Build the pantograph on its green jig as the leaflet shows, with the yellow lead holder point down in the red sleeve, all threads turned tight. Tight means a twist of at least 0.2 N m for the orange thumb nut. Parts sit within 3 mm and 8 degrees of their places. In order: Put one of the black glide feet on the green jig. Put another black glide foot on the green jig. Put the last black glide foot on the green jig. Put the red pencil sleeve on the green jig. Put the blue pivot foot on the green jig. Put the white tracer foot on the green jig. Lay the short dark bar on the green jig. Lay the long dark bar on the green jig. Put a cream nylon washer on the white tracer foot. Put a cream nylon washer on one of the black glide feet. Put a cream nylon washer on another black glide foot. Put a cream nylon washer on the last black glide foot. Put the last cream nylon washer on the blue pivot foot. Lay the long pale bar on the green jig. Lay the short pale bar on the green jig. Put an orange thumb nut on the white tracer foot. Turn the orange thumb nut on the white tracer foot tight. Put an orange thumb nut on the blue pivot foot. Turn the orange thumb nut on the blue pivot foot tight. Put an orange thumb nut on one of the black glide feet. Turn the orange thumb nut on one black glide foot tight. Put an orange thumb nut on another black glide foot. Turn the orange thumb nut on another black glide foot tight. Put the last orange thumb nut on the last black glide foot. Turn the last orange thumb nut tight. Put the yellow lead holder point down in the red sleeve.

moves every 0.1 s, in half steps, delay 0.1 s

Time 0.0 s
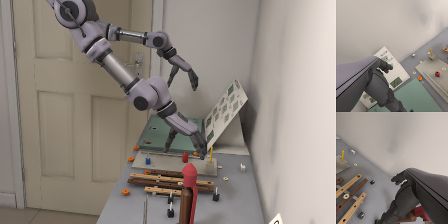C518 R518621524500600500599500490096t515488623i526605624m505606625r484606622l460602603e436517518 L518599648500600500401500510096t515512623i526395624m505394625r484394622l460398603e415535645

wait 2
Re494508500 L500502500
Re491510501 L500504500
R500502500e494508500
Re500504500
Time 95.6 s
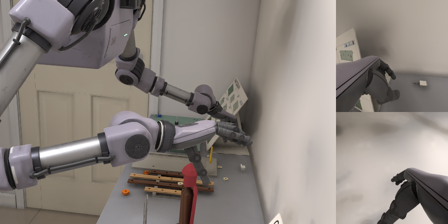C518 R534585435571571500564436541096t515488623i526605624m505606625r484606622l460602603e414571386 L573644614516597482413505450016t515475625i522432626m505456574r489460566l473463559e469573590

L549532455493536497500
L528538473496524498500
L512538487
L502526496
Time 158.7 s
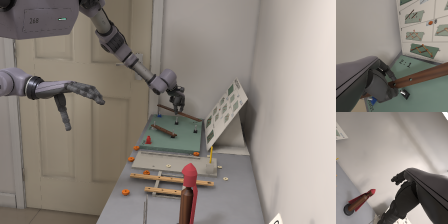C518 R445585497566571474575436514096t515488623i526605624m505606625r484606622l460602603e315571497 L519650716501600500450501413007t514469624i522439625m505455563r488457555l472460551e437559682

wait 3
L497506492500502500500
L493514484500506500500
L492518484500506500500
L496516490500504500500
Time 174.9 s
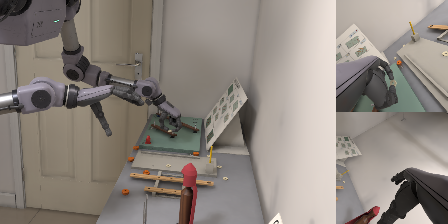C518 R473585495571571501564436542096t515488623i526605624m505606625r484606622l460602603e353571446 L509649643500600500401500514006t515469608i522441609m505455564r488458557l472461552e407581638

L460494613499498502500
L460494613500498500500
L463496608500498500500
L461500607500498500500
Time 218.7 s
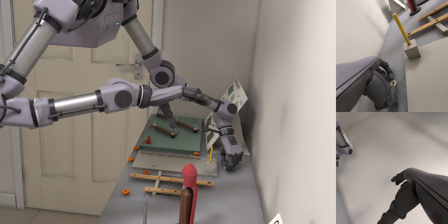C518 R520585505571571500564436542096t515488623i526605624m505606625r484606622l460602603e399571456 L569671600500600500464500593005t515469608i522441609m505456568r489460559l473463554e497580613

L456444545500472500500
L436450567499458502500i500504498m500499498r500499499l500499499
L429462579497452501500
L429470583498448499500
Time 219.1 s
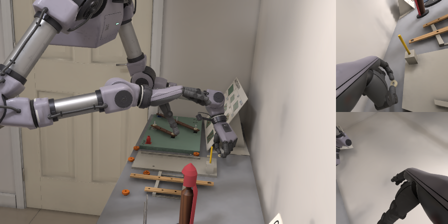C518 R519585505571571501564436542096t515488623i526605624m505606625r484606622l460602603e399571456 L561659609500600501447499585005t515469608i522441610m505456565r488459558l473461553e475588621

L430476588500446500500
L433480591500446500500
L437482595500446500500
L441484597500444500500
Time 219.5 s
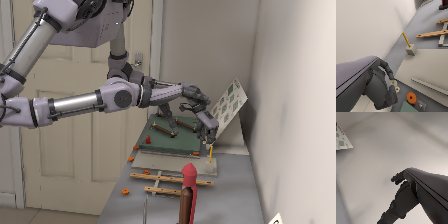C518 R519585505570571501564436542096t515488623i526605624m505606625r484606622l460602603e399571456 L547654627499600500419499559006t515469608i522441610m505455564r488458558l472461552e450586638

L442486600500442500500
L445488603500442500500
L451490605501444498500
L455490605501444498500
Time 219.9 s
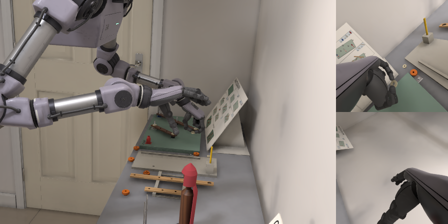C518 R519585505571571501564436542096t515488623i526605624m505606625r484606622l460602603e399571456 L534651647499600499402499522006t515469608i522441610m505455564r488458558l472461552e435576653

L458492608501444498500
L463494608501444498500
L466496609502444501500
L472496612502444501500
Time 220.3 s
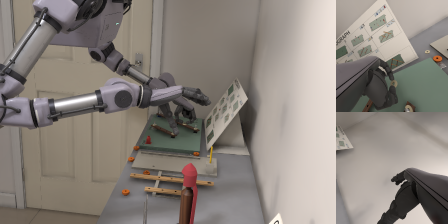C518 R519585505571571501564436542096t515488623i526605624m505606625r484606622l460602603e399571456 L525649669500600499402500482006t515469608i522441610m505455564r488458558l472461552e428565664

L476498613503444499500
L480498613503444499500
L482500614502444501500
L489502608502450501500
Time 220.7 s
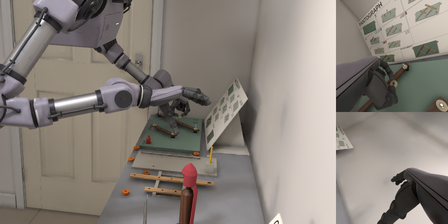C518 R519585505571571501564436542096t515488623i526605624m505606625r484606622l460602603e399571456 L520648692500600499417500445006t515469608i522441610m505455564r488458558l472461552e429558671

L492504594502456501500
L493512571502466501500
L497524544502480501500
L499526519502490501500
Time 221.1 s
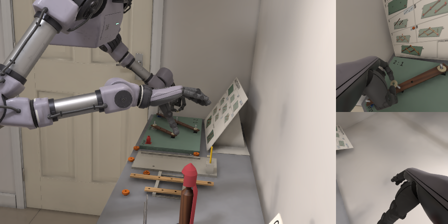C518 R519585505571571501564436542096t515488623i526605624m505606625r484606622l460602603e399571456 L518649712500600499438500422006t515469608i522441610m505455564r488458558l472461552e435558673

hold
hold
hold
hold
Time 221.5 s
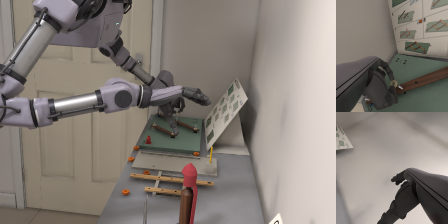C518 R519585505571571500564436542096t515488623i526605624m505606625r484606622l460602603e399571456 L517652714500600500442500419006t515469608i522441610m505455564r488458558l472461552e437562670

hold
hold
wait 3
L501516498488500487500
L501528498479500476500
